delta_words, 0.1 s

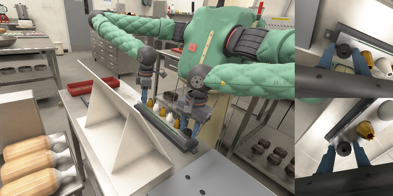R 10 367 683, 0 100 0, 9 0 -100, 39. L 177 367 445, 0 100 0, -71 0 70, 39. Camera 1273, 3 47 88, 100 -7 0

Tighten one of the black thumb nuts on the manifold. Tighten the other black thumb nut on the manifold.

R right 0 tipaway 0 open 5 L away 1 tipaway 0 open 5
